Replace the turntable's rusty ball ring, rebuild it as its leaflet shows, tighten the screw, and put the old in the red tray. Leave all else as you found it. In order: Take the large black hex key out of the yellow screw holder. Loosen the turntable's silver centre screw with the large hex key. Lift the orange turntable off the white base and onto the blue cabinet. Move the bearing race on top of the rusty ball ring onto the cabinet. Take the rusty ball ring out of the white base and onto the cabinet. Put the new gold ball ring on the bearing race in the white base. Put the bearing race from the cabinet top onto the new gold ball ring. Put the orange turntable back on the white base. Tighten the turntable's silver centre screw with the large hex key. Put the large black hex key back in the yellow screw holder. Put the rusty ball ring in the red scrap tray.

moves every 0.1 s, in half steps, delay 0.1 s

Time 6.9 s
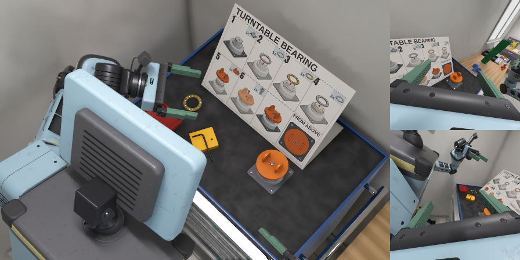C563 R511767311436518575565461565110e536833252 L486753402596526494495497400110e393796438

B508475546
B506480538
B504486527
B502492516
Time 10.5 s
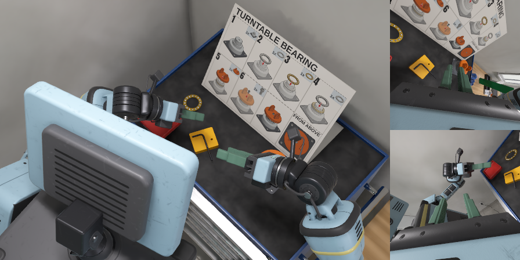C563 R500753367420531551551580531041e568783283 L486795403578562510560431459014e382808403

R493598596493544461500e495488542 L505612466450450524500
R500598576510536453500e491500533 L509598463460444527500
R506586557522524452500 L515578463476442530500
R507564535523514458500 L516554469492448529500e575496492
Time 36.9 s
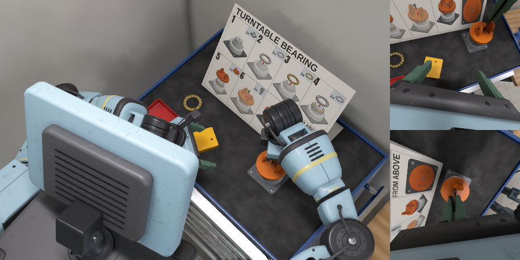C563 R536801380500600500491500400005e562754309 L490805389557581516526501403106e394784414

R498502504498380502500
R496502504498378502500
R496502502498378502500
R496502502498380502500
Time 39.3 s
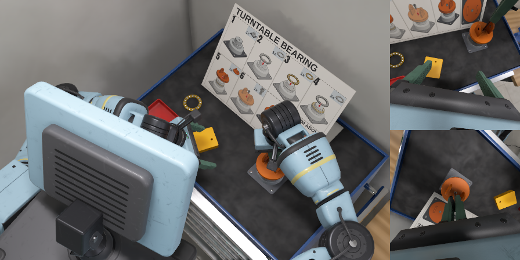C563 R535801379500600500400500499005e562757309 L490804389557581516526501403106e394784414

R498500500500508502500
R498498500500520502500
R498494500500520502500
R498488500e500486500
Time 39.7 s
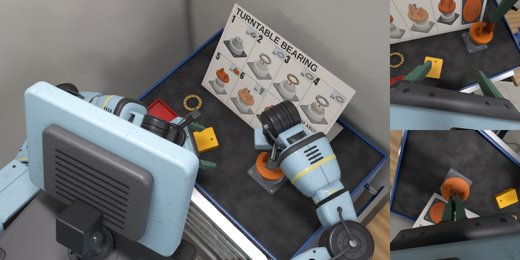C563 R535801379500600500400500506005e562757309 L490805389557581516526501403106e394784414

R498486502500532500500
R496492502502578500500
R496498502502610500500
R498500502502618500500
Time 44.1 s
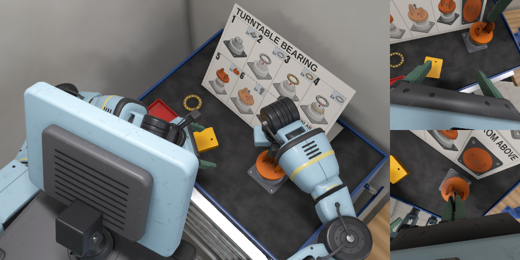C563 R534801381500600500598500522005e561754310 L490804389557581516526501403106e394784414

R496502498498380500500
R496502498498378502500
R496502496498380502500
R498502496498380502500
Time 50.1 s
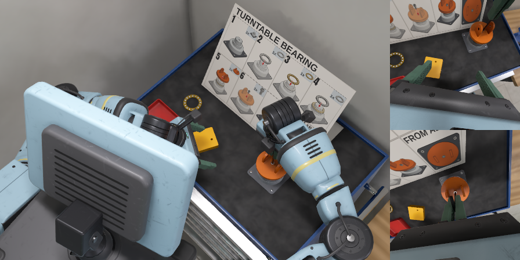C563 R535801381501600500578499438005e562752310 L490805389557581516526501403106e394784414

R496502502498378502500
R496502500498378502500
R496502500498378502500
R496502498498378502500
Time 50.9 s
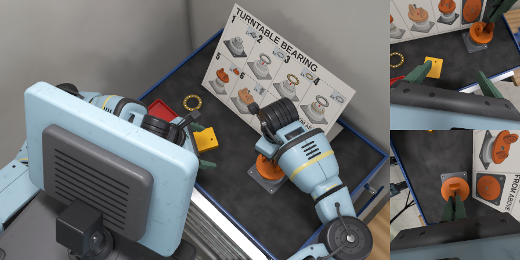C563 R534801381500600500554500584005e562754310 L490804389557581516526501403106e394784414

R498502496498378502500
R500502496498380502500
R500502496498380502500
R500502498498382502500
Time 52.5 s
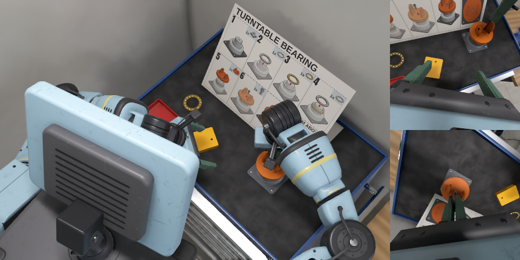C563 R535800379500600500400500510005e563754308 L490805389557581516526501403106e394784415

R498494502500592500500
R498500502502614500500
R498500504502618498500
R498500504502618498500e498492502
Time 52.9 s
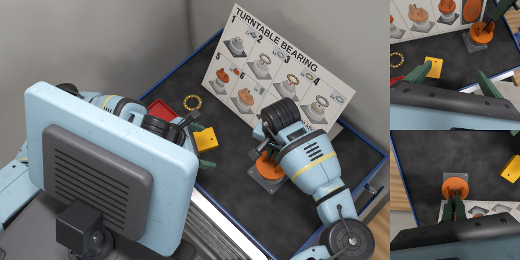C563 R534798380499600500421500561005e562754309 L490804389557581516526501403106e394784414

R498500504502618500500
R500500504502618500500
R500502504502618500500
R502500504502618498500
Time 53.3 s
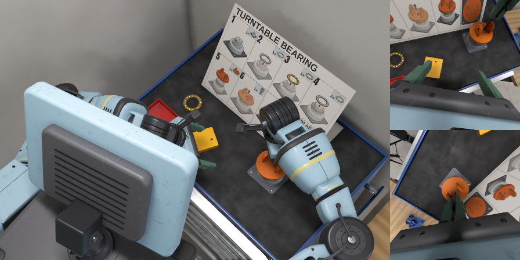C563 R533798380500600500497500600005e562753310 L490804389557581516526501403106e394784414

R502500504502618498500e500492502
R504500502502618500500
R504500502502616500500
R504498502502618498500
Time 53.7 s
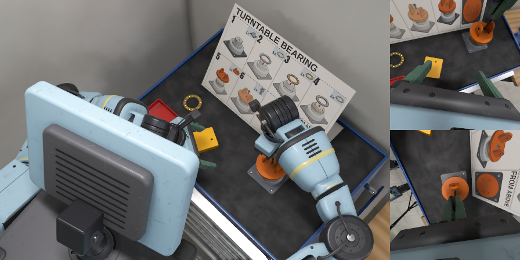C563 R534799381500600500574500567005e562752310 L490805389557581516526501403106e394784415

R504500500502618498500
R504502500502618500500e500492498
R504502498502618500500
R504500498502618498500
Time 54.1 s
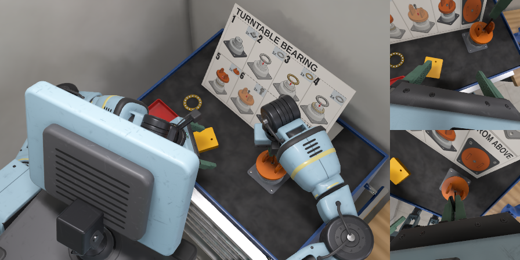C563 R535799381500600500599500486005e562751310 L490804389557581516526501403106e394784415

R504500496502618498500
R502500496502618500500
R502500496502618500500e500492496
R500500496500618500500
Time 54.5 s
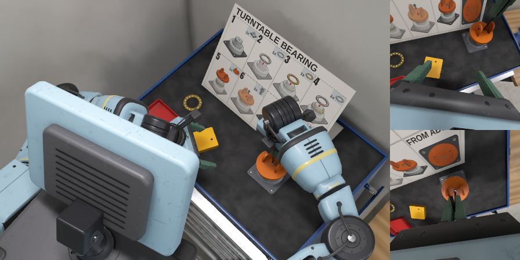C563 R535799381500600500553500415005e562750309 L490804389557581516526501403106e394784415

R500500496500618500500
R498504496502616500500
R498500496502610498500
R500500498500570498500
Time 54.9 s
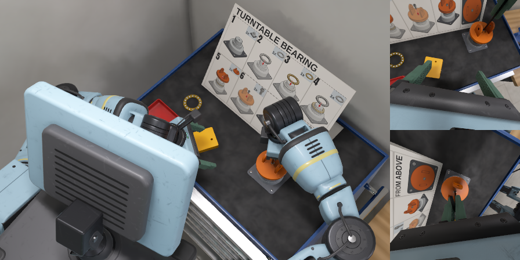C563 R535799380500600500469500405005e562749308 L490805389557581516526501403106e394784414

R500504500500526500500
R500510500
R500512500
R500508500
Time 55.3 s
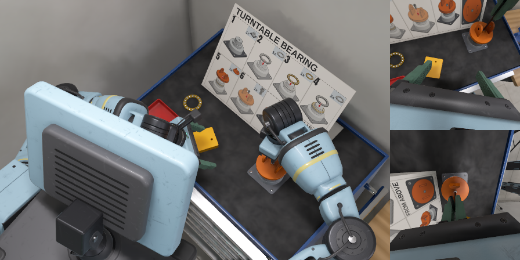C563 R535800380500600500441500419005e562750308 L490804389557581516526501403106e394784414

hold
hold
R500502502498452500500e498496502
R500502502498406502500
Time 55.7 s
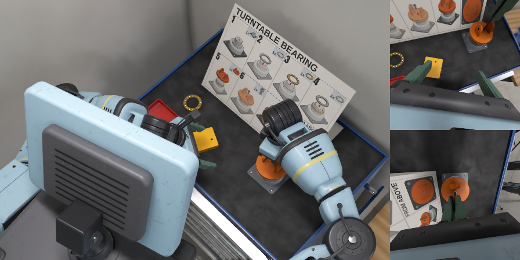C563 R535800380500600500444500417005e562750308 L490804389557581516526501403106e394784414

R500502504498384502500
R500502504498382502500
R498502504498380500500
R498502504498378500500
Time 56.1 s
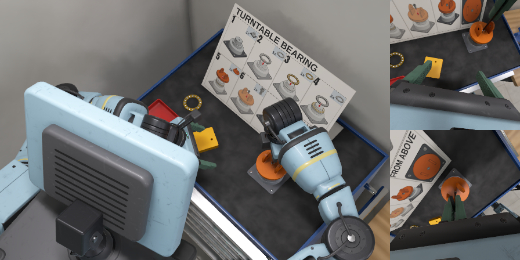C563 R536800381500600500525500403005e562750309 L490805389557581516526501403106e394784414

R496502502498378502500
R496502502498380502500
R496502502498380502500
R496502502498380502500e500500502
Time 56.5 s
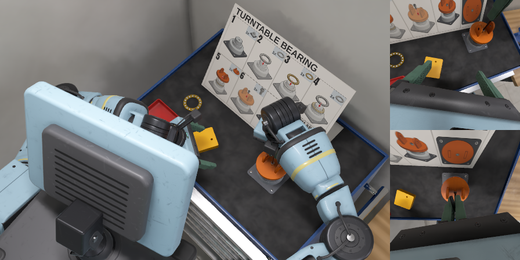C563 R535800381501600500591499459005e561752310 L490805389557581516526501403106e394784414

R496502500498380502500
R496502500498378502500
R496502498498378502500
R496502498498380502500
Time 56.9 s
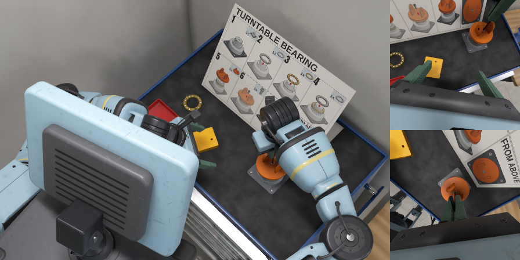C563 R534800381500600500589500545005e561752310 L490804389557581516526501403106e394784415

R496502496498380502500
R496502496498380502500
R498502496498380502500
R498502496498378502500e502500494
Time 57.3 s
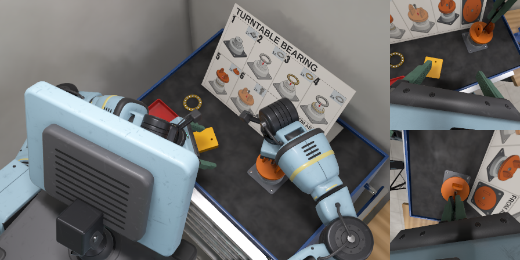C563 R534800381500600500521500598005e562753310 L490804389557581516526501403106e394784415

R500502496498380502500
R500502496498380502500
R502502496498382502500
R502502498498384502500
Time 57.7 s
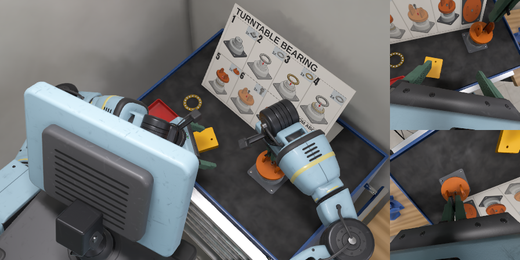C563 R534800380500600500438500578005e562754309 L490804389557581516526501403106e394784414

R502502498498384502500
R502502498498386502500
R502502500498418500500
R500502500500464500500
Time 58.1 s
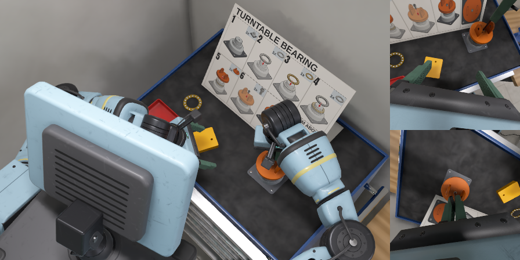C563 R535800379500600500400500503005e562755309 L490805389557581516526501403106e394784414

hold
hold
R498500500500512502500
R498498500500522502500
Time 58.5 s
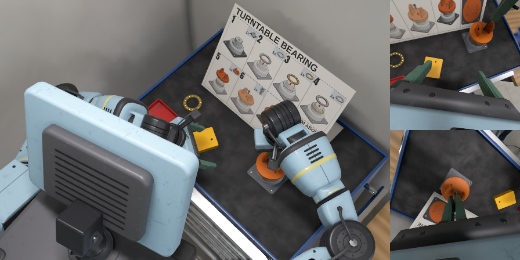C563 R535800379500600500400500502005e563755308 L490805389557581516526501403106e394784414

R498492500500518500500
R498486500500514500500
R498488502500540500500e498486502
R498496502500574500500e498488502
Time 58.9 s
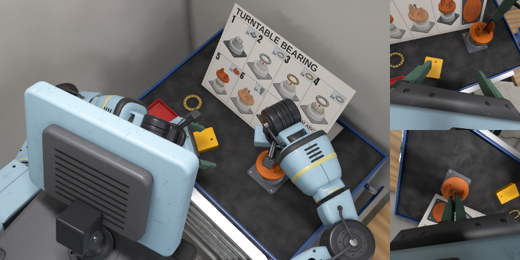C563 R534798379499600500402500522005e562753309 L490804389557581516526501403106e394784414

R498500502502590500500
R498500502502594500500
R498500502502594500500
R498502502502588500500
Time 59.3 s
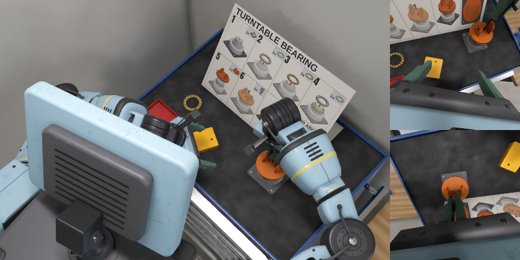C563 R534798380499600500438499579005e562753309 L490804389557581516526501403106e394784414

R498504502500554498500
R500506502500520500500
R500510500
R500512498500500500500
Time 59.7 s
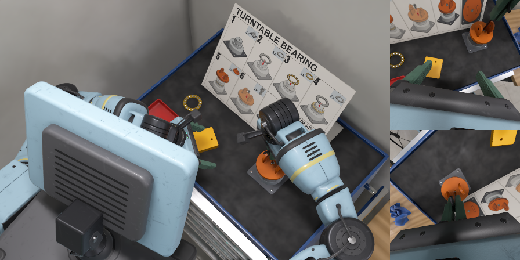C563 R534799380499600500459499591005e562753309 L490804389557581516526501403106e394784414

R500508500
hold
hold
R498502500500462500500
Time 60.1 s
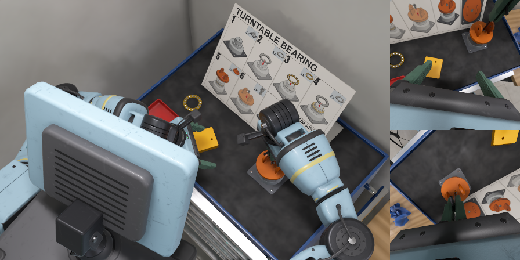C563 R534800380500600500459500591005e562754309 L490804389557581516526501403106e394784414

R500502498500422502500
R500502498498406502500
R500502498498404502500
R500502498498402502500e502498498
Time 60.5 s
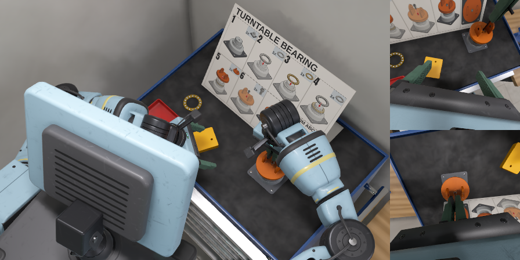C563 R534800379500600500414500550005e562755309 L490805389557581516526501403106e394784414

R502502498498408502500
R500502498500444500500
R500502500500480500500
hold
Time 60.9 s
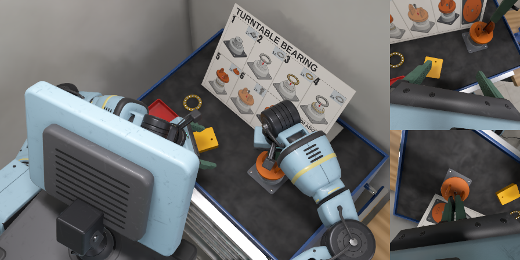C563 R534800379500600500400500510005e563754308 L490804389557581516526501403106e394784415

hold
R498500500500510502500
R498494500500520502500
R498476500500516500500
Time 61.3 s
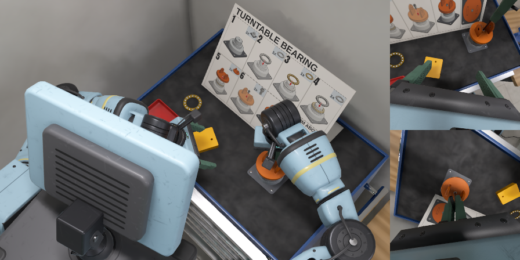C563 R534800379500600500401500515005e563754309 L490805389557581516526501403106e394784415

R498456498504512498500
R503442488520534496500
R516440477539562493500
R543456465542568495500
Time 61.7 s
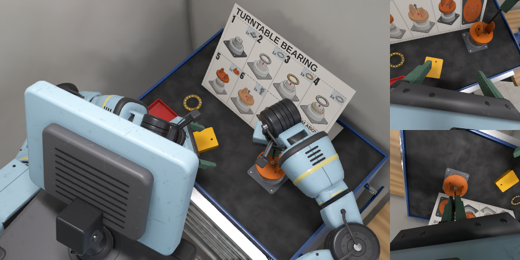C563 R535791378503599510406499535005e564751306 L489804389557581516526501403106e394784415

R569478457540560499500 L500498498
R584490456538554503500 L502484500
R586494456538552507500e523516381 L510470499
R583494458539548509500e513516383 L541474491
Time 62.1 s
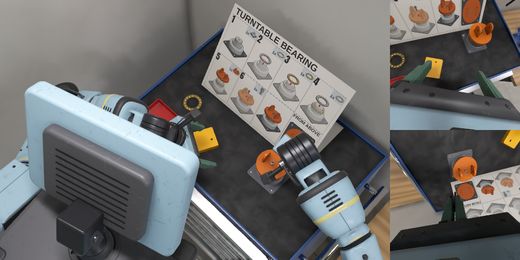C563 R549786369514593535431484570005e571751284 L490802389557581516526501403106e394783415

R577496462537544509500 L571488483
R563498469529534508500 L592496477
R544498479521522508500 L598498477
R521500490512512505500 L598500477
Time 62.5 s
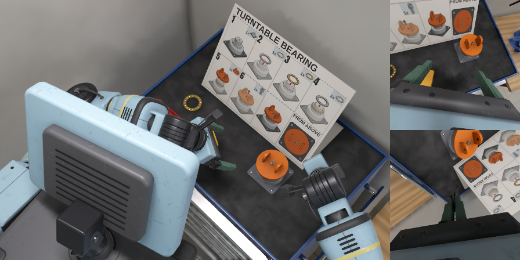C563 R564785361521583552455461581005e572755262 L506800385557581516526501403106e408780412

L598500479498500498500
L598500477
R500500502 L592504479
L567514485
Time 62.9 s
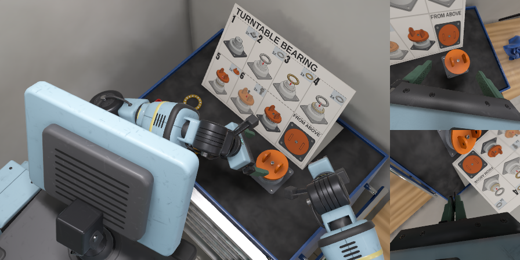C563 R566785360521582553459458581005e572756258 L526800381557581515526500403106e427778404

L539524491
L514526497
L504520500
L502512502
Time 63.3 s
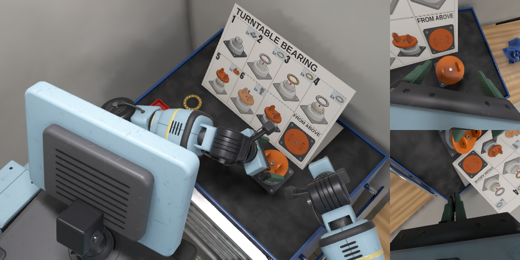C563 R566785360521582553459458581005e572756258 L534804379557581515526500403106e434778399

L500506500
hold
L500502500
hold
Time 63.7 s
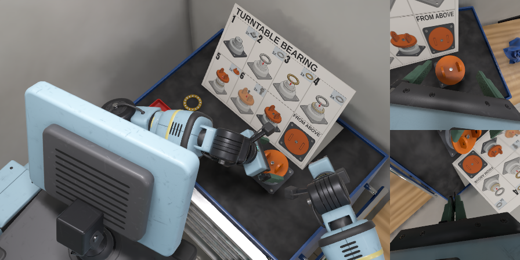C563 R566785360521582553458458581005e572756258 L534805379557580515526500403106e433779399

hold
L502516504
L505532508
R500500500 L507546513
